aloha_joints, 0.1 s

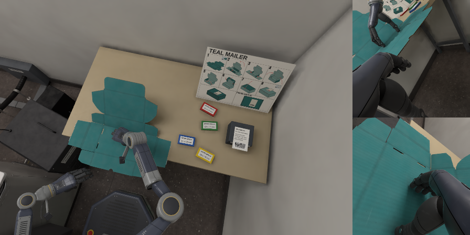R joints 25 72 -94 61 106 -51 -53, 556 -35 867, 0 1 -100, 20 98 1, 81, tips 15 -1 125, 21 96 126, 4 93 125, -13 97 121, -28 97 106. L joints 22 -31 0 117 56 -68 -78, 312 124 819, 22 -25 -94, -69 64 -33, 96, tips 15 11 123, 21 -105 125, 4 -106 126, -13 -107 122, -28 -101 104. Torso joints 603. Base. Camera 421 -348 1883, 31 7 -95, 23 -97 0
[0.377, -0.546, 0.009, 2.044, 0.970, -1.190, -1.365, 1.00, 0.015, 0.011, 0.123, 0.021, -0.105, 0.125, 0.004, -0.106, 0.126, -0.013, -0.107, 0.122, -0.028, -0.101, 0.104, 0.439, 1.250, -1.643, 1.072, 1.841, -0.896, -0.930, 0.84, 0.015, -0.001, 0.125, 0.021, 0.096, 0.126, 0.004, 0.093, 0.125, -0.013, 0.097, 0.121, -0.028, 0.097, 0.106, 0.603, 0.000, 0.000, 0.000]

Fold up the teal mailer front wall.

[0.347, -0.580, -0.061, 1.975, 0.898, -1.085, -1.416, 1.00, 0.015, 0.012, 0.123, 0.021, -0.105, 0.125, 0.004, -0.106, 0.126, -0.013, -0.106, 0.122, -0.028, -0.104, 0.102, 0.431, 1.235, -1.649, 1.053, 1.839, -0.895, -0.942, 0.95, 0.015, -0.006, 0.124, 0.021, 0.096, 0.126, 0.003, 0.105, 0.126, -0.013, 0.097, 0.122, -0.028, 0.097, 0.106, 0.602, 0.000, 0.000, 0.000]
